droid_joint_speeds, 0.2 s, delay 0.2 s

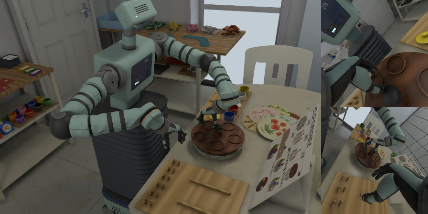R joints 27 90 -15 122 123 -66 -6, 418 -288 942, 0 0 -100, 51 86 0, 52, tips 13 7 105, 20 72 105, 5 72 105. L joints 90 15 -73 55 161 -131 -74, 459 -15 861, 0 0 -100, 100 -3 0, 38, tips 11 -15 104, 20 -65 105, 5 -65 105. Torso joints 203. Base. Camera 819 -1021 1637, -44 72 -53, 87 48 -7

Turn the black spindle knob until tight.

[-0.02, 0.03, 0.02, 0.02, 0.01, 0.02, 0.01, 0.36, 0.000, 0.000, 0.000, 0.000, 0.000, 0.000, 0.000, 0.000, 0.000, -0.27, 0.66, 0.09, 0.97, -0.77, 1.66, 0.88, 0.22, 0.000, 0.000, 0.000, 0.000, 0.000, 0.000, 0.000, 0.000, 0.000, -0.003, 0.000, -0.001, 0.00]
